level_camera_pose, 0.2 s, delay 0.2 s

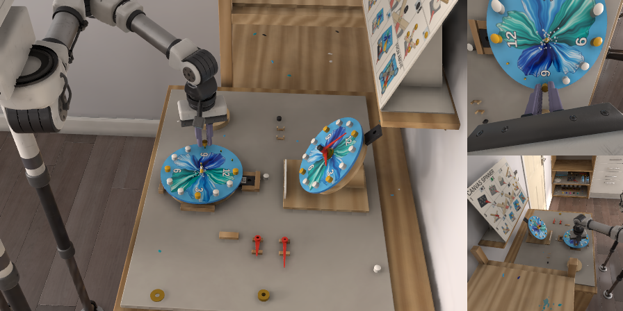R -85 1019 1101, 0 100 0, -98 0 -19, 13. Base. Camera 1089, -1 70 72, 100 1 0
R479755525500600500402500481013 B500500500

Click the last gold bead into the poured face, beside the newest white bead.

R479757525500600500402500481000
